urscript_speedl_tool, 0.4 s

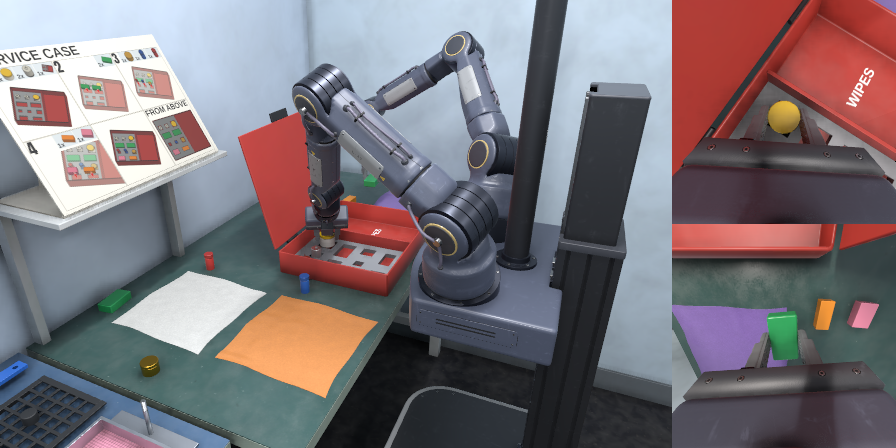R 105 546 1533, 0 100 0, -94 0 35, 39. L -41 611 1242, -3 82 57, 100 0 4, 43. Base. Camera 657, -1 42 91, 100 3 0

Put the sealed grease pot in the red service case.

speedl(in_tool([0.000, 0.000, 0.000, 0.00, 0.00, 0.00]), a=5) # right
rq_move(170) # right
speedl(in_tool([-0.010, 0.001, 0.013, 0.00, 0.00, 0.00]), a=5) # left
rq_move(163) # left
set_base([0.000, 0.000, 0.000])
